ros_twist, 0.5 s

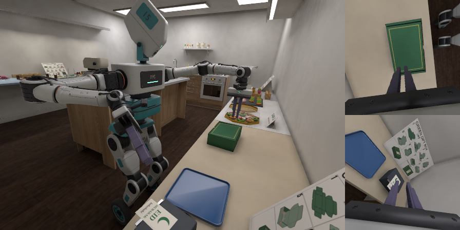R 531 -467 1010, 84 -28 -47, 23 -61 76, 25. L 622 227 971, 0 0 -100, -100 -6 0, 12. Base. Camera 803 -749 1290, -52 78 -34, 82 56 4

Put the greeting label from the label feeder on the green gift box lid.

right_twist: {linear: {x: -0.005, y: -0.062, z: -0.071}, angular: {x: -0.58, y: -0.13, z: 0.37}}
right_gripper: {position: 0.025}
left_twist: {linear: {x: 0.000, y: 0.000, z: 0.000}, angular: {x: 0.00, y: 0.00, z: 0.00}}
left_gripper: {position: 0.012}
cmd_vel: {linear: {x: 0.000, y: 0.000}, angular: {z: 0.000}}
